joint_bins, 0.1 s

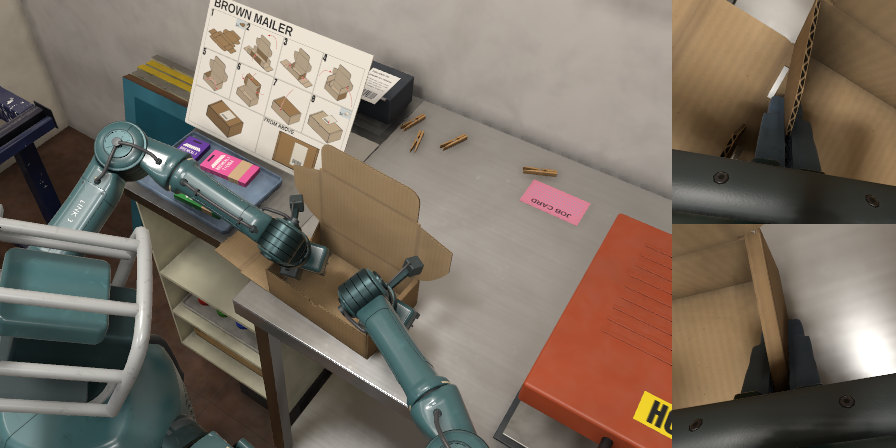R joints 114 49 -106 117 -103 74 -111, 495 -185 28, 50 1 -87, 2 -100 0, 9. L joints 117 11 -109 99 85 -80 106, 493 20 18, 48 17 -86, 33 -94 0, 2. Torso joints 267. Base. Camera -92 -545 1041, 51 43 -75, 64 -76 0

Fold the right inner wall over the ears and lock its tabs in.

128 127 128 128 128 128 128 14 128 128 128 128 128 128 128 8 128 128 128 128
